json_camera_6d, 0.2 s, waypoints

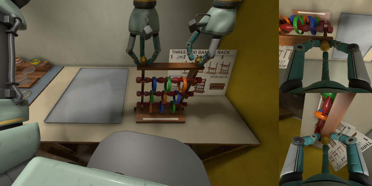R 224 -127 374, 1 66 75, 13 -74 66, 33, tips 0 -25 147, 21 12 147, -21 12 146. L 13 -129 376, 0 66 75, -84 41 -37, 34, tips 0 25 147, 22 -12 147, -21 -12 147. Base. Head 10 48. Camera 553, 0 -67 -75
{"right": {"position": [0.224, -0.127, 0.374], "rotation": [-0.992, -0.091, 0.091, 0.129, -0.742, 0.658], "gripper": 0.033, "thumb": [0.000, -0.025, 0.147], "index": [0.021, 0.012, 0.147], "middle": [-0.021, 0.012, 0.146]}, "left": {"position": [0.013, -0.129, 0.376], "rotation": [0.547, 0.629, -0.553, -0.837, 0.406, -0.365], "gripper": 0.034, "thumb": [0.000, 0.025, 0.147], "index": [0.022, -0.012, 0.147], "middle": [-0.021, -0.012, 0.147]}, "base": [0.000, 0.000, 0.000], "head": [0.175, 0.838]}

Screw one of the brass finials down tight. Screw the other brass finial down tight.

{"right": {"position": [0.224, -0.127, 0.375], "rotation": [-0.990, -0.098, 0.099, 0.139, -0.743, 0.655], "gripper": 0.024, "thumb": [0.000, -0.019, 0.147], "index": [0.017, 0.010, 0.147], "middle": [-0.017, 0.010, 0.146]}, "left": {"position": [0.013, -0.128, 0.376], "rotation": [0.546, 0.629, -0.554, -0.838, 0.406, -0.365], "gripper": 0.024, "thumb": [0.000, 0.019, 0.147], "index": [0.018, -0.010, 0.147], "middle": [-0.017, -0.010, 0.147]}, "base": [0.000, 0.000, 0.000], "head": [0.188, 0.838]}
